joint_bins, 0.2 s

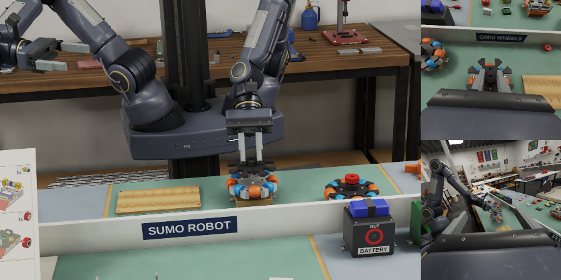R joints -42 -26 -85 104 42 90 74, 306 -362 339, 50 86 -7, 86 -51 -10, 110. L joints -26 38 1 117 56 -27 122, 525 9 106, 71 -18 -68, -25 -97 0, 27. Torso joints 524. Base. Camera 1892 -384 717, -91 20 -37, 23 97 -5

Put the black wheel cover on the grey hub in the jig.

128 128 128 128 128 128 128 255 129 128 128 128 127 128 129 48 128 128 128 128
